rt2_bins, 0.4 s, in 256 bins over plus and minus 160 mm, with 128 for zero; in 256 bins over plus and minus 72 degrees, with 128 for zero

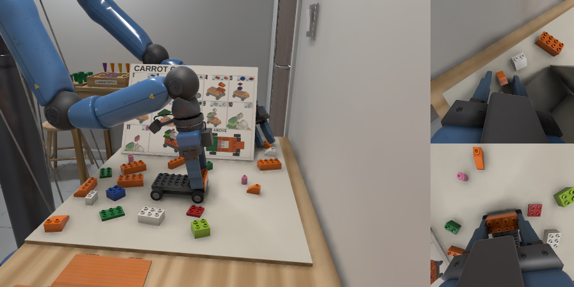R 547 -307 57, 16 -1 -99, -6 -100 0, 63. L 742 19 30, 43 -48 -76, -75 -66 0, 45. Base. Camera 612 -965 396, -4 93 -36, 100 5 1

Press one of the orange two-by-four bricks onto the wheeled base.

0 128 128 128 128 128 128 111 129 127 127 128 128 128 133 128 128 128
